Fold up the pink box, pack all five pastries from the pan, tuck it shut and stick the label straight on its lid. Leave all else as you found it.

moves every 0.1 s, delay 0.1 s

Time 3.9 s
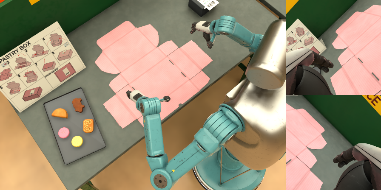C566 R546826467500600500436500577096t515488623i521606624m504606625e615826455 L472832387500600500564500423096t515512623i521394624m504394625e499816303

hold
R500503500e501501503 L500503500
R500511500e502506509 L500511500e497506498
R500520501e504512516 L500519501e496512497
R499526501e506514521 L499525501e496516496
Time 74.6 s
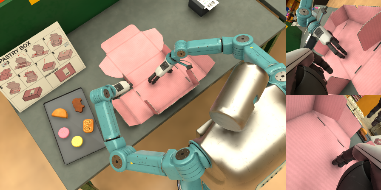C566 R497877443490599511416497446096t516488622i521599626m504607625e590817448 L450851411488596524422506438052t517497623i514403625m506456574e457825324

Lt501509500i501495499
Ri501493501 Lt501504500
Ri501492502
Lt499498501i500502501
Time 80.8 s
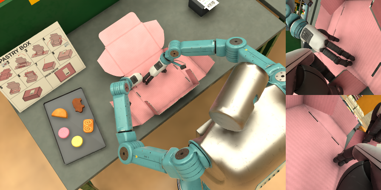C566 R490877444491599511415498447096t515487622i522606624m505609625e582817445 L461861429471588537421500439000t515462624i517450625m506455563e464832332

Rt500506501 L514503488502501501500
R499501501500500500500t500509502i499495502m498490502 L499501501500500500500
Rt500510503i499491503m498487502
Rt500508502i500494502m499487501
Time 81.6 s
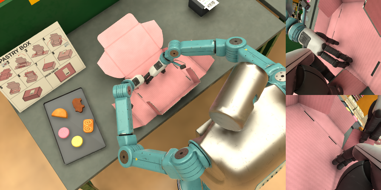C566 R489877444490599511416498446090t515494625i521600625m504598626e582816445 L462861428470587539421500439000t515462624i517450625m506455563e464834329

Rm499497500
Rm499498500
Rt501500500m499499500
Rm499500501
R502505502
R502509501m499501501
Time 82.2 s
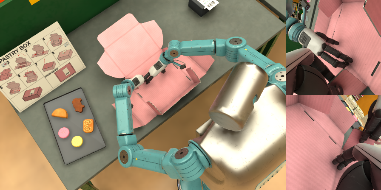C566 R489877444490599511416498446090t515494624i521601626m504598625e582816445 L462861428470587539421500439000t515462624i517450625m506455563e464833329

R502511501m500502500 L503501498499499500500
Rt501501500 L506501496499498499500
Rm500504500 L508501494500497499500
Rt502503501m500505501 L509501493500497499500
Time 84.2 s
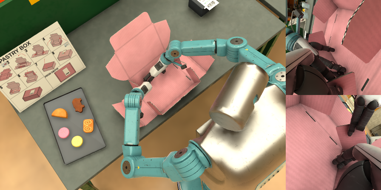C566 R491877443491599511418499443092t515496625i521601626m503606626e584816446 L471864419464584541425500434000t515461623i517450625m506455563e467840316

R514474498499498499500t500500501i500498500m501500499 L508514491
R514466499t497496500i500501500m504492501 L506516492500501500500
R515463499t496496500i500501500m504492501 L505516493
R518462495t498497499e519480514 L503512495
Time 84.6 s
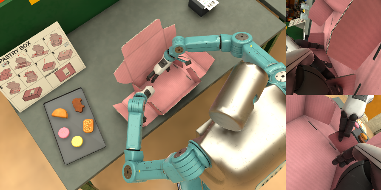C566 R496867442491599511419499441093t518496625i521600626m502607625e589813449 L474867416463583542425500434000t515461623i517450625m506455563e469841313

R522466489500499499500e521481513
R526477479499498499500m500499500e522488510
R529488469498498499500 L500505500t505473487i507531482
R532494463498499498500 L500505500
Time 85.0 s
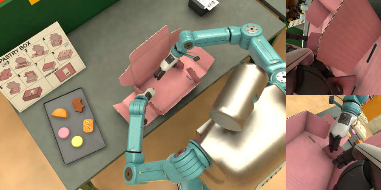C566 R507853435491599510420499440094t516493624i521601626m504602626e601805455 L474869415463583543425500434000t515461623i517450625m506455563e469842311

R532496462498499498500
R532497462499498498500
R532497462499498498500
R532497462498498498500
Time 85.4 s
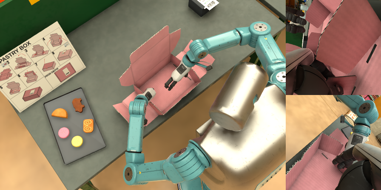C566 R519851421493599509421500439093t516494625i521601626m504601626e607806456 L475869415463583543425500434000t516461623i517450625m506455563e469842311

R530497463498498498500e510500501
R522503464e502503500
R512510467
R504518478
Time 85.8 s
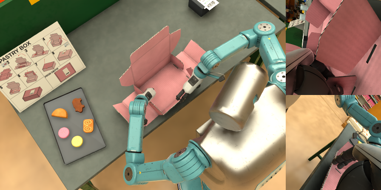C566 R531851403495600508422501437093t516493624i521601626m504601626e610808456 L475869415463583543425500434000t516461623i517450625m506455563e469842311

R501524492
R500526499
R499525501
R494517507
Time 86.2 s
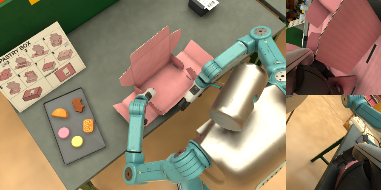C566 R532861399495600507422501437093t516493624i521601626m504601626e610814453 L475869415463583542425500434000t516461623i517450625m506455563e469842311

R488508513
R484502517
R484501517
R487501515
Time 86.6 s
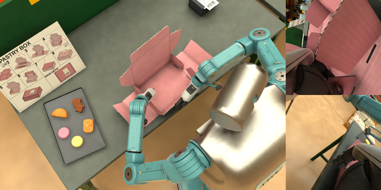C566 R527864404495600507422501437093t516493624i521601626m504601626e608813454 L475869415463583542425500434000t516461623i517450625m506455563e469842311

R489500512
R490500511
R490500510
R493500507m499499499
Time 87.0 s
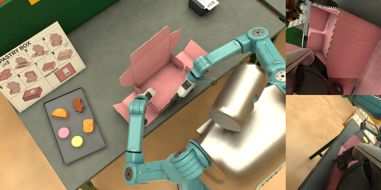C566 R523864409495600507423500437093t516493624i521601626m504601626e607813454 L475869415463583543425500434000t516461623i517450625m506455563e469842311

hold
hold
Rm499501500
Lt504473488i507532481
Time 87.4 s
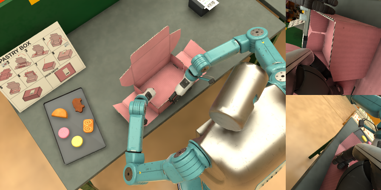C566 R521864411495600507423501437093t515493624i521601626m505600625e606812454 L474870415463583542425500434000t516461623i517450625m506455563e469842311

Rt500506500i500496500m499494500 L500505500501500502500
Rt500512500i500490500m500488500 L501505499505499506500
Rt500512500i500489499m500487500 L502506498509499509500
Rt499512500i500491499m500487500 L502506498511500510500
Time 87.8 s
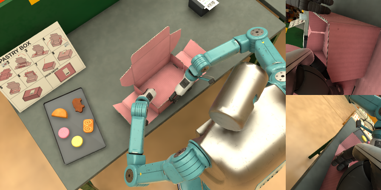C566 R521864411495600507423501437077t516501624i521593626m504592625e606812454 L475870415458578547425500434000t515462624i517451625m506455563e470843309

Rt499513500i500490500m500488500 L502506498511500511500
Rt500513500i500487500m500488500 L502505498511500511500
Rt500511500i500487500m499489500 L503505498511499511500
Rt500502500i500494500m499495500 L503505498511499511500
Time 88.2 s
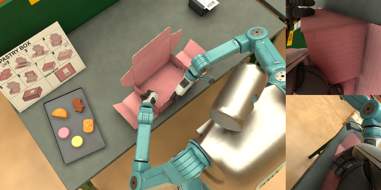C566 R521864411495600507422501437048t515516624i521579625m505578625e606812454 L475870414447561559425500433000t515462624i517451625m506455563e475846302

R504500498t500502500i500495500m500496500 L503504499509500509500
R510498493500499500500t500498500i500499500m500500501 L502504499505500505500
R517491494t500506499i500496499m500498499
R521477503500499500500t501515497i500490498m500495498
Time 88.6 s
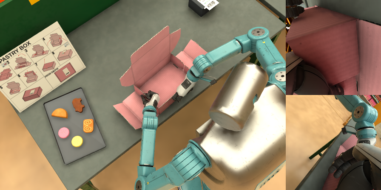C566 R524863409495600507423500436041t515518625i521574625m504574626e607812454 L475870415442550564426500433000t516463624i517451625m506455563e480849298

R522467516499499501500t500501500i500501500m500499500
R522466526498499503500t500504499i500497500m500498500e536475507
R521474535496498507500t499494501i500504501m500502501
R517486544494496512500
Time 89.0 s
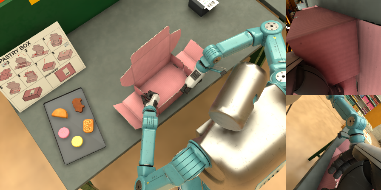C566 R533850416491599506424497435030t515525623i521570625m504571625e619805456 L475870414442551564426500433000t516463624i517451625m506455563e480849298

R515497549493495515500t500496501
R514500552493496517500
R514501553493496517500
R514501552493495517500
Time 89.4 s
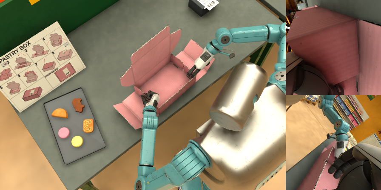C566 R540848436469595495431474432036t515521624i521572625m504572625e638804453 L475870414442551564426500433000t516463624i517451625m506455563e480848298

R514501551493495517500
R514501551493495517500
R514502551493495517500
R513503551494496516500
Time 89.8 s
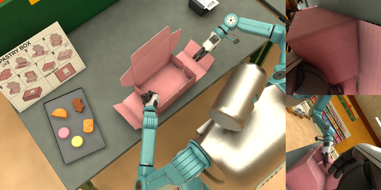C566 R546848458447583482446451432036t515521624i521572625m504572625e642809449 L475870414442551564426500433000t516463624i517451625m506455563e480848298

R513507548495496514500
R514514540497497510500e464517503
R514522532498498505500e463514502
R514527525e461507503
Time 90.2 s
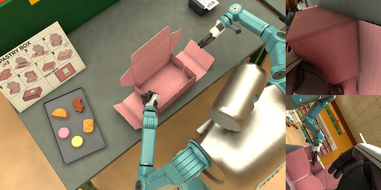C566 R552851476433570475460438433036t515521624i521572625m504572625e631816450 L475870414442551564426500433000t516463624i517451625m506455563e480849298

R511523519 Lt503471486i506530482
R506513509 L500505499
hold
hold
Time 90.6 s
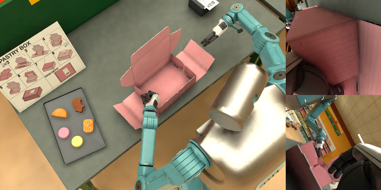C566 R557859482433570474460437433036t515521624i521572625m504572625e617818452 L475870414442551564426500433000t516462624i517451625m506455563e480849298

hold
R499500500
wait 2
R499500500
hold
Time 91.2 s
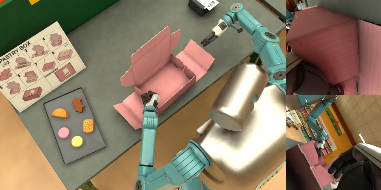C566 R556859482434570474460438433036t515521624i521572625m504572625e617817452 L475870414442551564426500433000t516462624i517451625m506455563e480849298

hold
R494508495t500502500i500499500m500499500
R489516490t500505500i500496500m500495500
R487519487t500505500
R488517488t500505500i500496500m500495500
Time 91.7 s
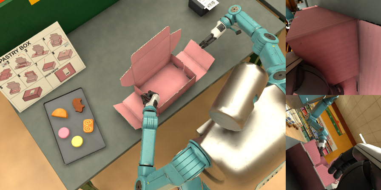C566 R553863480434570474460438433031t515524624i521570625m504570625e616820450 L475870414442551564426500433000t516462624i517451625m506455563e480849298

R492511493t500504500i500496500m500496500
Ri500498500m500499500
Rt501512497i500492498m500496499
Rt500502500i500499500m500499500
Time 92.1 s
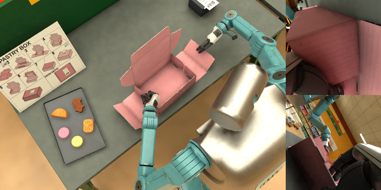C566 R551867477434570474460438433022t515528624i521566625m504565625e615822449 L475870414442551564426500433000t516462624i517451625m506455563e480849298

Rt500508498i500495499m500497499
Rt499495501i500502501m500501500
Ri500502501m500501501
Rt500500501i500498501m500497501
hold
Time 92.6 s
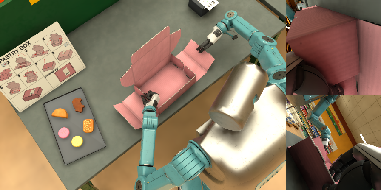C566 R551867477434570474460438433017t515532624i521563625m504564625e615822449 L475870414442551564426500433000t516462624i517451625m506455563e480849298

Ri500495500m500495500
Rt500504501i500494500m500495500
Rt500503500i500495500m500495500
Rt500504500i500494500m500495500
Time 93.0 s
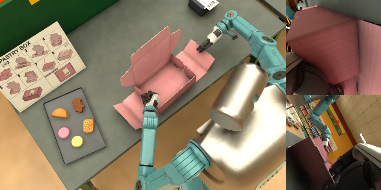C566 R551867477434570474460438433009t516535624i521558626m504559626e615822449 L475870414442551564426500433000t516462624i517451625m506455563e480849298

Rt500505500i500494500m500494500
Rt500501500m500495500
Rt501511496i499492496m500497498
Rt502522490i498485492m500495496
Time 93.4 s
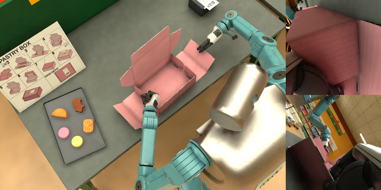C566 R551866477434570474460438433001t516537625i521553627m504552626e615822449 L475870414442551564426500433000t516462624i517451625m506455563e480849298

Rt504532484i498480489m500493495
Rt503529485
Rt503528486i500478489m501492496
hold
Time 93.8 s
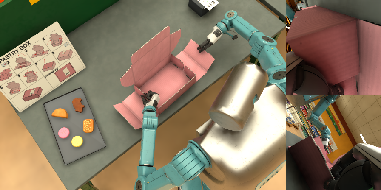C566 R551867477434570474460437433000t516541623i521553625m504551624e615822449 L475870414442551564426500433000t516462624i517451625m506455563e480849298

hold
R497493497504502496500
R493486494507503493500
R492481491509504491500
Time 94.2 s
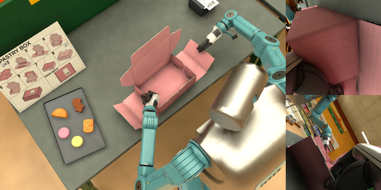C566 R550865477436574478456441432000t516541623i520553625m504551624e619822449 L475870414442551564426500433000t516462624i517451625m506455563e480849298

R490478489509505490500
R488475486510506490500e529480504
R485475485510506490500
R483477483510505490500
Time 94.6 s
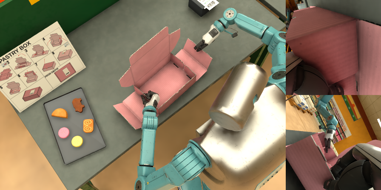C566 R545856472447585493443459429000t516541623i520553625m504552625e633816450 L475870414442551564426500433000t516462624i517451625m506455563e480849298

R482479483509505491500
R482481482509505491500
R480483481508504491500m501489494
R479486480508504492500
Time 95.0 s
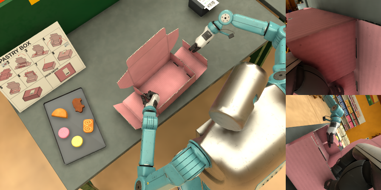C566 R538847465462592511432481429000t514541623i520552625m505554626e635808453 L475870414442550564426500433000t516462624i517451625m506455563e480849297

R478488479508504492500t504527487m500487493
R477490478508504492500
R476493477507504492500
R476497477507504492500e471491506
